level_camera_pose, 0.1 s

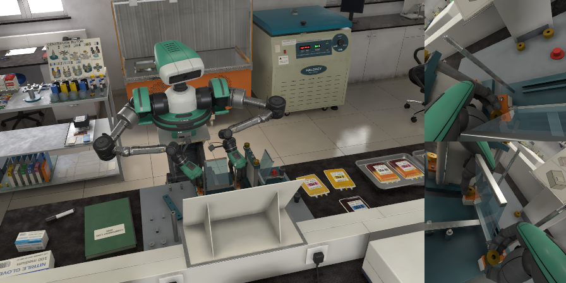R -113 1102 1407, 6 99 11, 85 0 -52, 22, tips 15 29 124, 24 66 125, 6 66 124, -10 40 64, -21 39 58. L 68 1101 1445, -6 100 7, -62 -9 78, 23, tips 15 -28 125, 23 -66 125, 6 -66 125, -10 -40 65, -21 -39 59. Base. Camera 1187, -2 52 85, 100 4 0
R472776602506599511585500448022t500500500i500500500m500500500r500500500l500500500 L517775611494600507438491578023t500500500i500500500m500500500r500500500l500500500 B500500500

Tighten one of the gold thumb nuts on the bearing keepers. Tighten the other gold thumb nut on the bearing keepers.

R472776602510599507551500414006t501514495i499494498m500496498r500500498l501500498 L517775611498600509481491598006t502485496i500505498m500505498r500500497l501499497
